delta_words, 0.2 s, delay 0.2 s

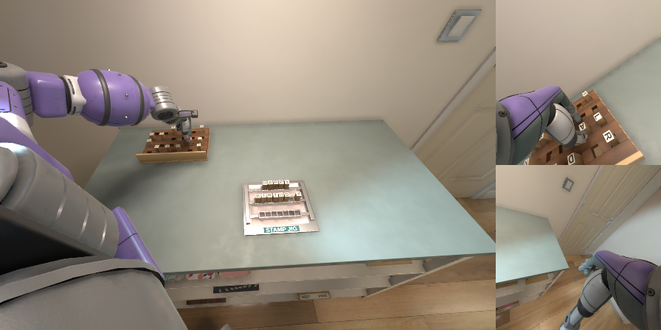R 435 209 -23, 0 100 0, 72 0 69, 96, tips 15 -12 123, 21 106 124, 4 106 125, -13 107 122. L -223 465 575, 0 100 0, 7 0 -100, 10, tips 15 -29 124, 15 -65 125, 6 -44 74, -10 -40 66. Base. Head 46 47. Camera 526, 0 74 68, 100 0 0

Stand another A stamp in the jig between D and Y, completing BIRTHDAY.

R right 0 L right 1 down 13 away 1 tipaway 0 close 6t500496500i501505500m500501500r500500500 B500500500 E500500
